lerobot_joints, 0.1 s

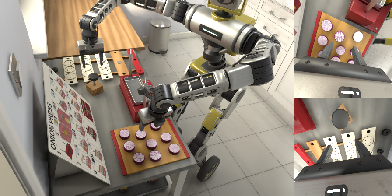R joints 109 58 -118 85 -79 80 -42, 483 -370 117, 0 0 -100, 91 -42 0, 72. L joints 107 19 -126 69 -45 63 -73, 533 84 105, -8 -29 -95, -97 26 0, 58. Torso joints 372. Base. Camera 990 495 801, -54 -51 -67, -73 68 6
{"right_j1.pos": 109.1, "right_j2.pos": 58.3, "right_j3.pos": -117.9, "right_j4.pos": 85.3, "right_j5.pos": -78.8, "right_j6.pos": 79.6, "right_j7.pos": -41.9, "right_grip.pos": 65, "left_j1.pos": 106.6, "left_j2.pos": 19.1, "left_j3.pos": -125.9, "left_j4.pos": 68.6, "left_j5.pos": -44.5, "left_j6.pos": 63.1, "left_j7.pos": -72.8, "left_grip.pos": 53, "t1.pos": 372.5, "forward.pos": 0.0, "left.pos": 0.0, "turn_left.pos": 0.0}

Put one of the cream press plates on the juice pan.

{"right_j1.pos": 109.8, "right_j2.pos": 63.2, "right_j3.pos": -120.9, "right_j4.pos": 82.2, "right_j5.pos": -79.5, "right_j6.pos": 78.2, "right_j7.pos": -49.3, "right_grip.pos": 65, "left_j1.pos": 105.3, "left_j2.pos": 18.9, "left_j3.pos": -127.2, "left_j4.pos": 69.0, "left_j5.pos": -44.1, "left_j6.pos": 57.0, "left_j7.pos": -64.2, "left_grip.pos": 53, "t1.pos": 372.8, "forward.pos": 0.0, "left.pos": 0.0, "turn_left.pos": 0.0}
